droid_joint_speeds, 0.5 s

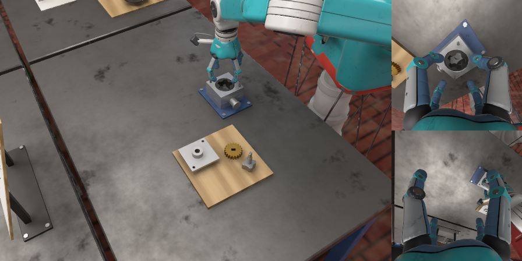R joints 112 49 -80 81 115 -99 -33, 487 -155 334, 0 0 -100, 0 100 0, 126, tips 0 -73 123, 72 0 123, 0 72 123, -72 0 123. L joints 112 25 -103 96 -69 62 18, 399 5 107, 0 1 -100, 40 -92 -1, 66, tips 0 40 123, 40 0 123, 0 -40 123, -40 0 123. Torso joints 411. Camera 626 788 800, -10 -64 -76, -98 21 -4

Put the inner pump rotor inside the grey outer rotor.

[0.00, 0.00, 0.00, 0.00, 0.00, 0.00, 0.00, 0.00, 0.000, 0.000, 0.000, 0.000, 0.000, 0.000, 0.000, 0.000, 0.000, 0.000, 0.000, 0.000, 0.01, 0.44, -0.17, 0.38, -0.08, -0.11, 0.08, 0.68, 0.000, -0.026, -0.002, -0.032, 0.000, -0.004, 0.000, 0.032, -0.004, 0.032, 0.000, -0.004, 0.000]
